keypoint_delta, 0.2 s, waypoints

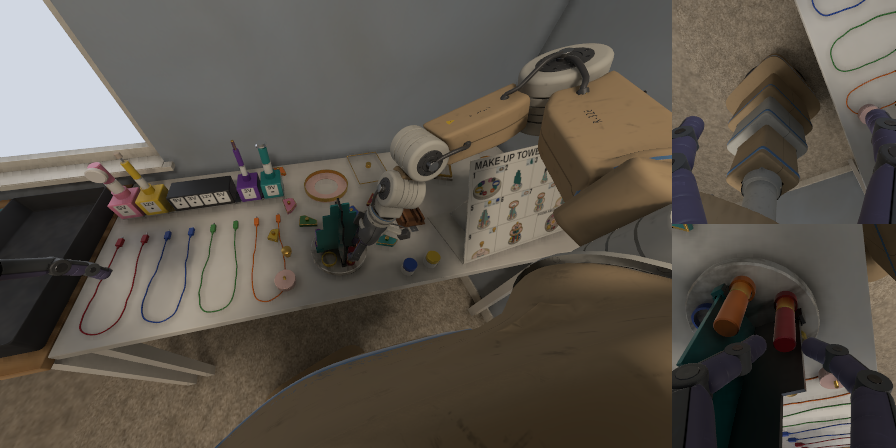R 47 511 324, -30 95 8, -26 0 -97, 28, tips 0 -22 146, 0 22 147. L -340 287 69, 0 100 0, 20 0 98, 126, tips 0 75 146, 0 -74 147. Base. Head -29 52. Camera 608, 0 79 62, 100 0 0

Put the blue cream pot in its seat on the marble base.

R509470497501501505498501496t500499500i500501500 L500500500t500500500i500500500 B500500500
